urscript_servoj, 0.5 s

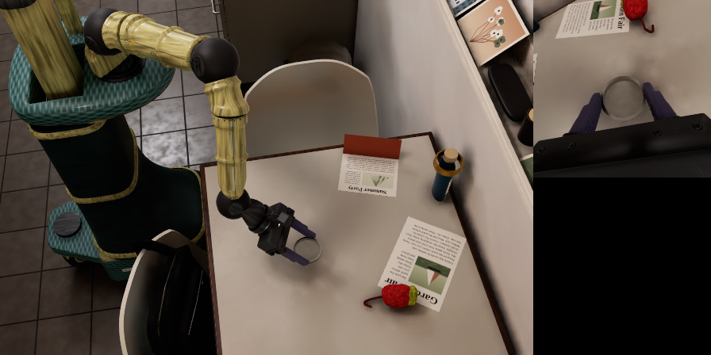R joints 44 68 -26 94 124 50 -138, 460 -518 50, 69 -28 -67, -38 -93 0, 64. Torso joints 687. Camera 349 -1184 1355, 3 56 -83, 99 -14 -6
servoj([0.7693, 1.1803, -0.4573, 1.6393, 2.1633, 0.8730, -2.4132])
rq_move(108)
set_torso([0.687])

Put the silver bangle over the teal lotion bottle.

servoj([0.6257, 1.0396, -0.4342, 1.5921, 2.0574, 0.6808, -2.1854])
rq_move(121)
